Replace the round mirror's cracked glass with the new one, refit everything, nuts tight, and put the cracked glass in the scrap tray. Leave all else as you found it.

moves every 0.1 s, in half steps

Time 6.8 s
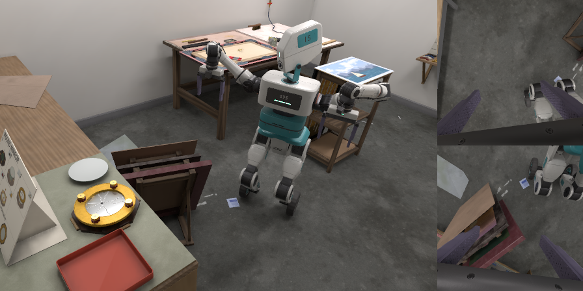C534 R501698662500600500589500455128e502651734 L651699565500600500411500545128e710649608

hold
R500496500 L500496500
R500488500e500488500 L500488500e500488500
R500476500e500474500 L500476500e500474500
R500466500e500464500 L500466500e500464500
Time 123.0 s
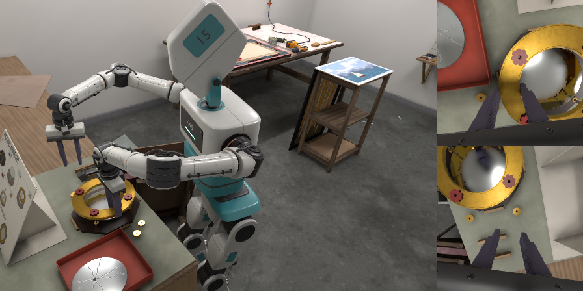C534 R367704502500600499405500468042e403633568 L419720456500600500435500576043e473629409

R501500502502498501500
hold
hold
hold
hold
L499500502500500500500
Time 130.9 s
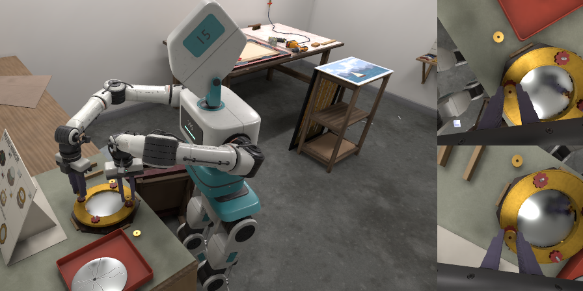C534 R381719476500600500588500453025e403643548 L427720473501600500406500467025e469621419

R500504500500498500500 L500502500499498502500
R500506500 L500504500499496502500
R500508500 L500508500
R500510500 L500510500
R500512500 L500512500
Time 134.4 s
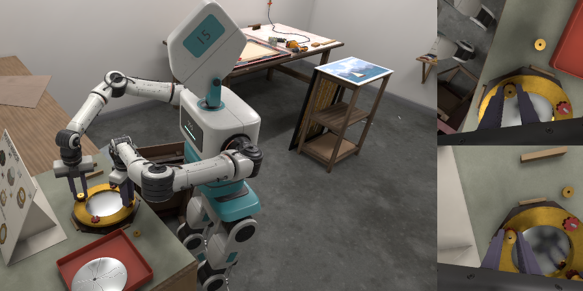C534 R381724476500600500594500533025e405632543 L427723472499600500461499408025e468642411

L500502500500522500500
hold
R500502500500500500500
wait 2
R500502500500498500512 L502502501499500498511
hold
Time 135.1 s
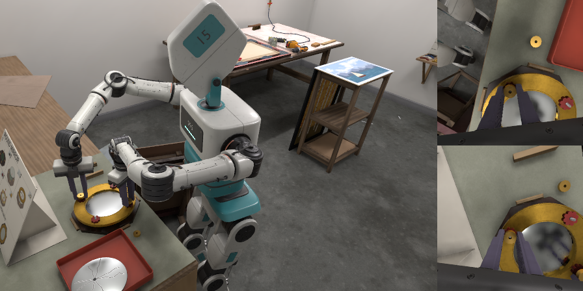C534 R381724476500600500596500529025e405632543 L427723472500600499457499410025e468642411

L500502500500498500500
hold
hold
hold
R500498500500492500500 L500498500500492500500
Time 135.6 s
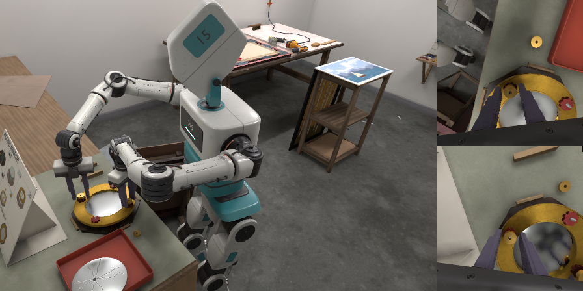C534 R381724476500600500595500530037e405632543 L427724472500600499458499409036e468642411

R500500500500452500500 L500498500500452500500
R500500500500410500500 L500500500500408500500e499492502
R500500500500390500500 L500500500500390500500
R500500500500386500500 L500500500499388502500
R500500500500386500500 L500502500499386502500e499492504
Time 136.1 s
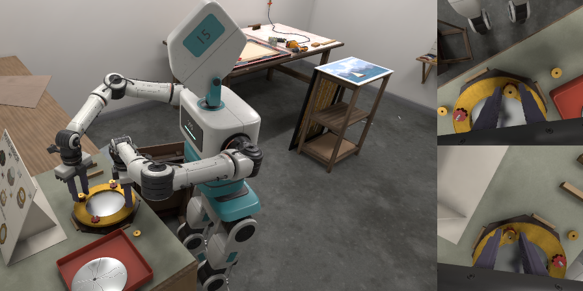C534 R381724476500600500536500593037e404635544 L427724472500600499545500410036e468641412

R500500500500386500500 L500500500500386500500
R500500500500386500500 L500500500500386500500e498488506
R498500499500386500500 L500500500500386500500
R500500500500386500500 L500500500500386500500
R500500500500386500500e499504504 L500500500500386500500e501488502
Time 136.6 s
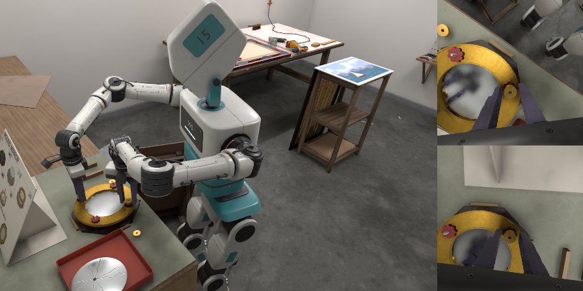C534 R381724476500600500434500575037e404639546 L427724472500600500600500499036e468638412

R500500500498386499500 L500500500499386502500
R500500500498386499500 L500498500499386502500
R500500500500386500500 L502500501500386500500e498486508
R501500498499386502500 L500500500500386500500
R500500500499386502500 L500500500500386500500
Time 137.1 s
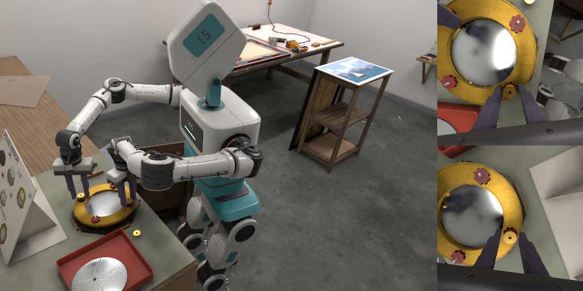C534 R381724476500600499403500476037e403641547 L427723473500600499547501588036e468634414

R499500502500388500500 L500500500500386500500e500484506
R500500500500388500500 L500500500500386500500
R500500500500386500500 L500498500499386502500
R500500500502386501500 L500500500499386502500e503480505
R500500500500386500500 L500500500502388501500
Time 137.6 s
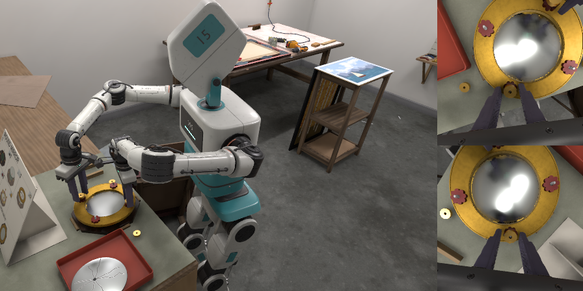C534 R381723476500600500476500403037e403644547 L427723473500600499444501583036e468630415

R501500498500386500500e500500500 L500500500502388501500e502482509
R500500500500386500500 L500500500500386500500
R500500500500386500500 L500498500500386500500
R500502500500394500463 L500500500499394502463e501478511
R500500500499434502500 L500500500499434502500
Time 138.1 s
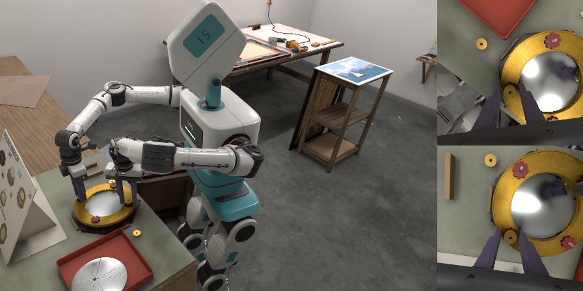C534 R381724476501600500570499429037e403645547 L427723472500600499400500496036e468625418

R500500500499476502500 L499500502500476500500
R500500500 L500500500
hold
hold
R500500500500510500500 L501500498500510500500
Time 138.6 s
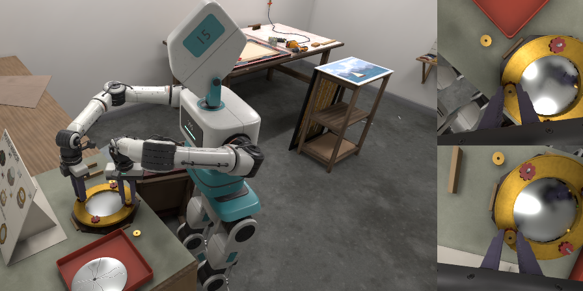C534 R381724476500600499573500431025e402645548 L427723473500600499400500492025e468624419

R500500500500550500500 L500500500500550500500
R500500500501592498500 L500500500500592500500e501514490
R500500500501610498500 L500500500501610498500
R500500500500614500500 L500500500501614498500
R500500500500614500500e501488498 L500500500501614498500e501518490
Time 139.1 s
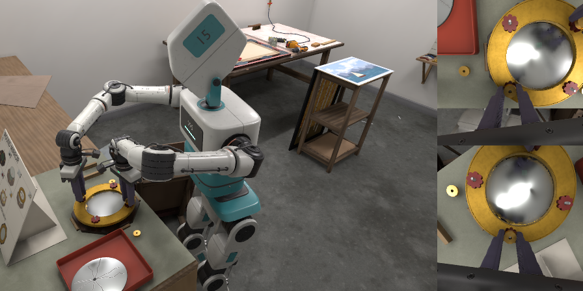C534 R381724476500600500502500400025e403644547 L427723473500600499425500566025e468629416

R499500502500614500500 L500500500501614498500
R499500502500614500500 L500500500500614500500
R499500502501614498500 L500500500498614499500e500514494
R499500502500614500500 L500500500498614499500
R499500502500614500500 L500500500498614499500e499510498
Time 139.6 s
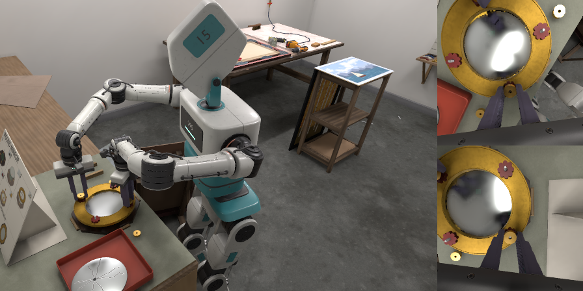C534 R381724476500600500408500462025e403642547 L427723472500600500534500594025e468634413

R499500502501614498500 L500500500499614498500
R499500502500614500500 L499500502499614498500e498510499
R499500502500614500500 L499500502500614500500
R499500502501614498500e503486497 L499500502500614500500e501510496
R499500502501614498500 L499500502500614500500
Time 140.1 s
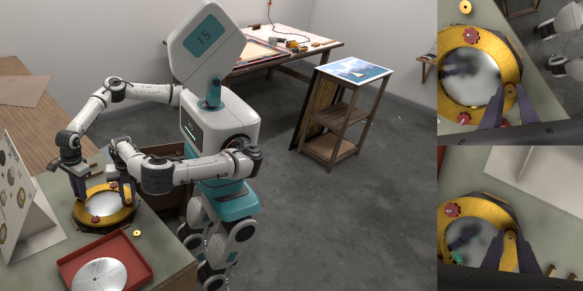C534 R381724476500600500417500556025e403639546 L427723472500600499597500524025e468637413

R499500502500614500500 L499500502500614500500e502510494
R499500502500614500500 L499500502501614498500
R502500501500614500500 L501500502501614498500e501508496
R502500501500614500500 L501500502501614498500
R502500501500614500500 L501500502501614498500e501510496
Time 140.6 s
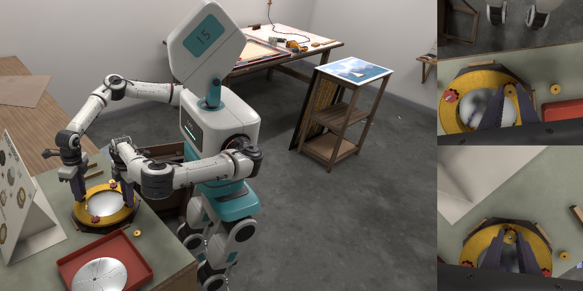C534 R380724476500600500522500598025e404636545 L427723472499600499558500418025e468640412

R500500500500614500500 L501500502501614498500
R500500500500614500500 L502500501501614498500e501506498
R500500500500614500500 L502500501501614498500
R500500500500606500512e506482493 L502500501499606498511
R500500500500566500500 L502500501499566498500
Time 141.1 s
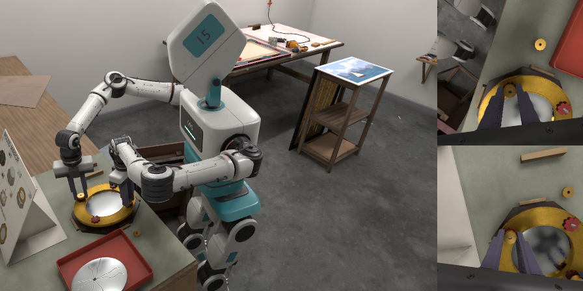C534 R381724476500600500594500533025e405633543 L427724472500600499461499408026e468642411

hold
L500500500500502500500
R500500500500500500500 L498500499500500500500
hold
hold
hold
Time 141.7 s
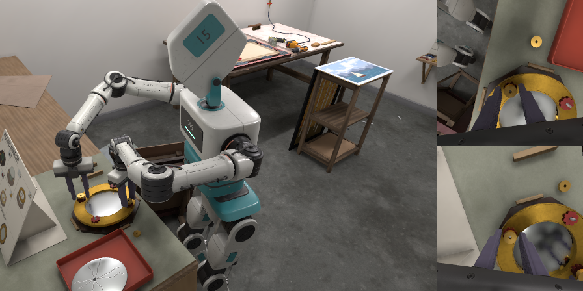C534 R381724476500600500596500529037e405632543 L427724473500600499457500410036e468642411

R500500500500452500500 L500500500500452500500e499494502
R500500500500402500500 L500500500500402500500
R500500500500386500500 L500500500499386502500e499490504
R500500500500386500500 L500500500499386502500
R500500500500386500500 L502500499500386500500
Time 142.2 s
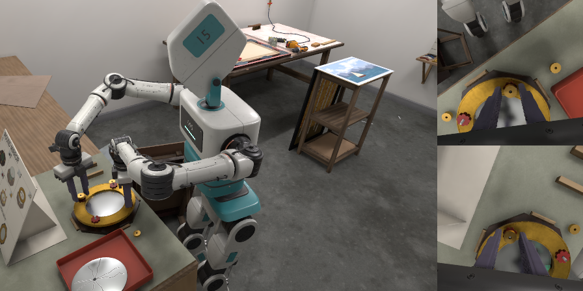C534 R381724476500600500546500589037e404635544 L427724473500600499535499406036e468640412

R500500500500386500500 L502500499500386500500e499490504
R500500500500386500500 L500500500500386500500
R500500500498386499500 L498500501499386502500e498488506
R500502500498388499500 L500500500500386500500
R500500500499388502500 L500500500500388500500
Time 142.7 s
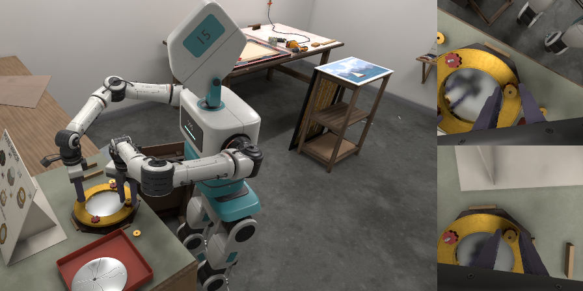C534 R381724476501600500443501582037e403639546 L427724473500600499599500488036e468638412

R500500500499386502500 L500500500500386500500e498488506
R500500500500386500500 L500500500499386502500
R500500500500386500500 L500500500499386502500e501484504
R500500500500386500500e500502500 L502500501500386500500
R500500500500386500500 L500498500500386500500
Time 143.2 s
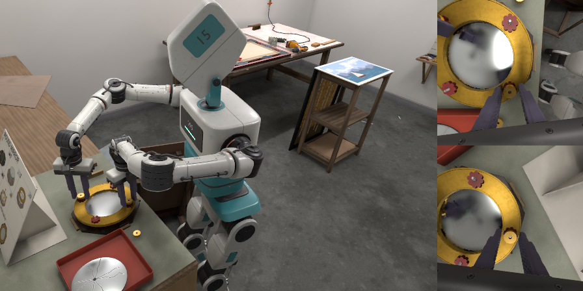C534 R381724476500600500401500487037e403641547 L427724473500600499557501582036e468634414

R500500500500386500500 L498500499500386500500
R500500500500386500500 L500502500500386500500e501486504
R500500500500386500500 L500500500500386500500
R500500500500386500500 L500498500499388502500e503478505
R500500500500386500500 L502500501499388502500
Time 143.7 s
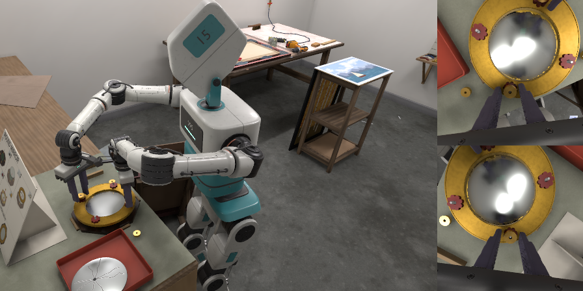C534 R381724476500600500456500410037e403643547 L427724472500600499463501593036e468631415

R500500500499386502500 L500500500499386502500
R500502500499388502500 L500500500502386501500e502482509
R500500500500388500500 L500500500502386501500
R500500500502394501463 L500500500500394500463
R500500500502434501500 L500500500500434500500
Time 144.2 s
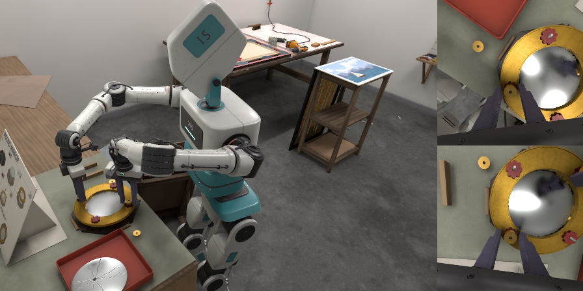C534 R381724476500600500566500425037e403646547 L427724473500600499400500502036e468626418

R500500500500476500500 L500500500499476502500
L500500500
R500500500
hold
R500500500500510500500 L500500500501510498500
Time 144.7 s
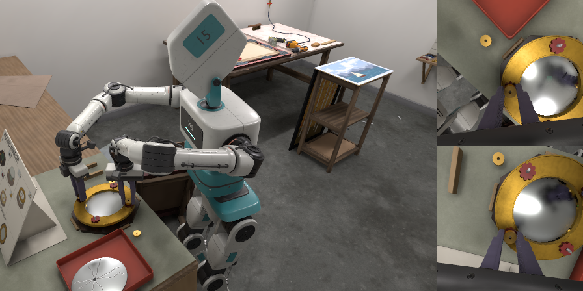C534 R381724476500600500573500432025e403646547 L427724472499600499400499491025e468625418

R500500500500550500500e500490500 L500500500501550498500e499506498
R500500500500592500500 L500500500501592498500
R500500500500610500500 L500500500501610498500
R500500500500612500500 L500500500501614498500e501516490
R500500500500614500500 L500500500501614498500
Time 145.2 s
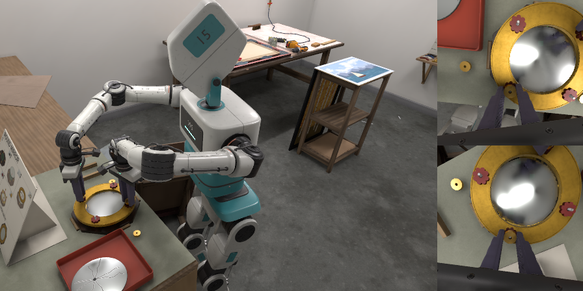C534 R381724476500600500502500400025e403644547 L427724472500600500425500566025e468629416

R500500500500614500500 L500500500498614499500
R500500500500614500500e501488498 L500500500498614499500e499516496
R500500500500614500500 L500500500501614498500
R500500500500614500500 L500500500499614498500e499512498
R500500500500614500500 L500500500498614499500
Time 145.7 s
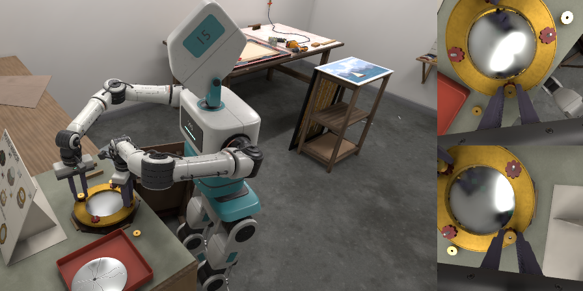C534 R381724476500600500418500443025e403642546 L427724472500600500513500599025e468634414

R500500500500614500500 L500500500500614500500
R500500500498614499500 L500500500500614500500e499510498
R500500500498614499500 L500500500500614500500
R500500500500614500500 L500500500500614500500
R500500500501614498500 L500500500498614499500e498510501
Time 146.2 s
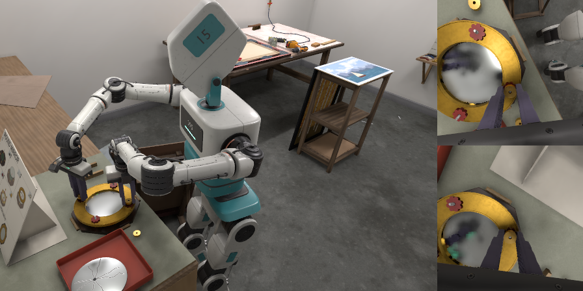C534 R381724476500600500417500556025e403640546 L427724472500600500597500524025e468638412

R500500500501614498500e505484497 L500500500499614498500
R500500500500614500500 L500500500501614498500
R500500500500614500500 L500500500501614498500e501508496
R500500500500614500500 L500500500501614498500
R500500500500614500500 L500500500501614498500e501506498
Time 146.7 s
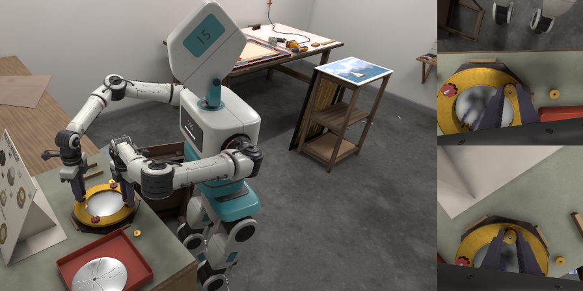C534 R381724476500600500511500599025e404636545 L427724472500600499566500425025e468640412

R500500500500614500500 L500500500501614498500
R500500500500614500500 L500500500500614500500
R500500500500614500500 L500500500500614500500e501504498
R500500500500606500512 L500500500500606500512
R500500500500566500500 L500500500500566500500
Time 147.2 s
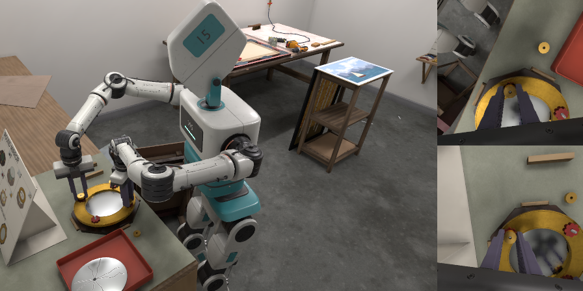C534 R381724476500600500592500538025e405633543 L427724472500600500466500406025e468642411

hold
hold
R500500500500500500500 L500500500500500500500
hold
hold
hold
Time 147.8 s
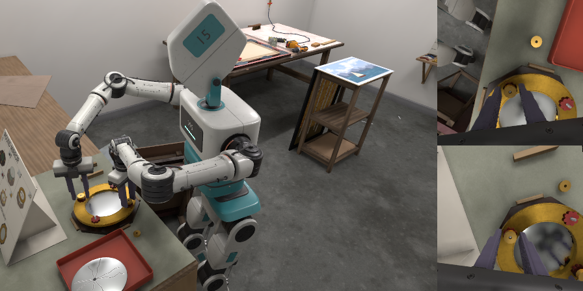C534 R381724476500600500596500529037e405633543 L427724472500600500457500410037e468642411

R500500500500452500500 L500500500500452500500
R500500500500402500500 L500500500500402500500e499490504
R500502500500386500500 L500500500500386500500
R499500502500386500500 L500500500500386500500
R500500500500386500500e497506505 L502500501500386500500e500490506
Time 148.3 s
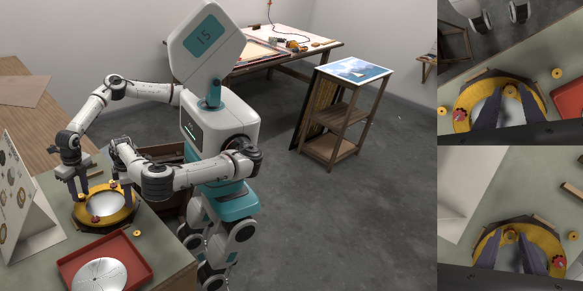C534 R381724476500600500536500593037e404636545 L427724472500600500545500411037e468641411

R500500500500386500500 L500500500500386500500
R500500500499386502500 L500500500500388500500
R500500500500388500500 L500500500500386500500e499490504
R500500500500388500500 L500500500499386502500
R500500500500386500500 L500500500498386501500
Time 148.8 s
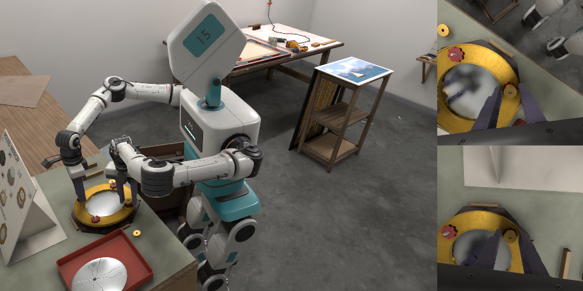C534 R381724476500600500443500582037e404639546 L427724472499600500599500488037e468638412

R500500500500386500500 L500500500500386500500e498488506
R500500500500386500500 L500500500500386500500
R500500500500386500500 L500500500500386500500e501486504
R500500500500386500500 L500500500500386500500
R500500500500386500500e499504502 L500498500500386500500
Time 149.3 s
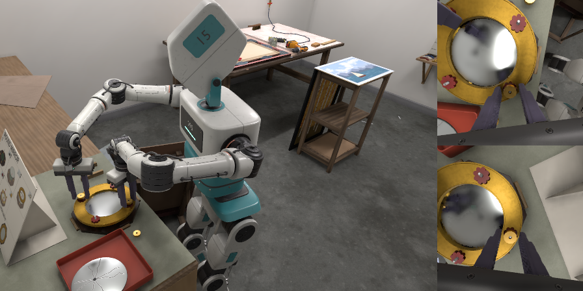C534 R381724476500600500401500487037e403642546 L427724472500600499556501583037e468635414

R500500500500386500500 L500498500499388502500
R500500500500386500500 L500500500499388502500e501484504
R500500500500386500500 L502502501502386501500
R500500500500386500500 L500500500502386501500e500482508
R500500500500386500500 L501500498500386500500
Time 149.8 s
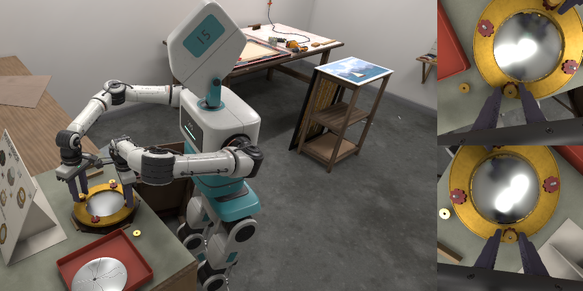C534 R381724476500600500477500403037e403644547 L427724472500600499444501583037e468631415

R500500500500386500500 L499498502500386500500
R500502500500388500500 L500500500500386500500e499484510
R500500500500388500500 L500500500499386502500
R500500500500394500463 L500500500499394502463
R500500500500434500500 L502500501502434501500e500488506
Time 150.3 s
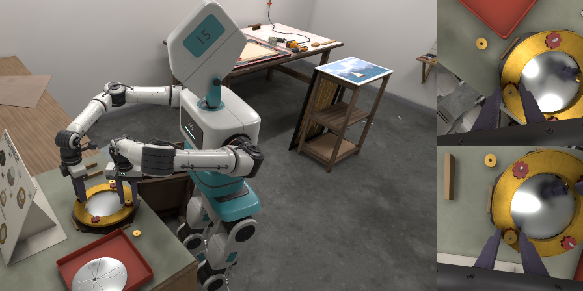C534 R381724476501600499566499425037e402646548 L427724473500600499400500502037e468627417

R500500500499476502500 L500500500500476500500
hold
hold
hold
R500500500502510501500 L500500500500510500500
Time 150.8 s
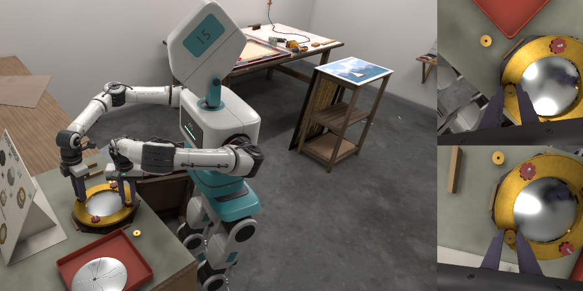C534 R381724476500600499573499431025e402646548 L427724472500600499400500492025e468626418

R500500500502550499500 L500500500500550500500
R500500500501592498500e501492496 L500500500500592500500
R500500500500610500500 L500500500501610498500
R500500500500612500500 L500500500501614498500e500516492
R500500500500614500500 L500500500501614498500
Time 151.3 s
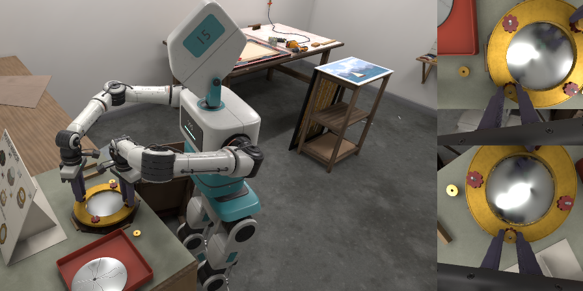C534 R381724476500600500491500400025e403644547 L427724472500600499432500573025e468630416

R500500500500614500500 L502500501501614498500
R500500500500614500500e501488496 L502500501499614498500e500514494
R500500500500614500500 L502500501499614498500
R500500500500614500500 L502500501499614498500e499512498
R500500500500614500500 L500500500499614498500
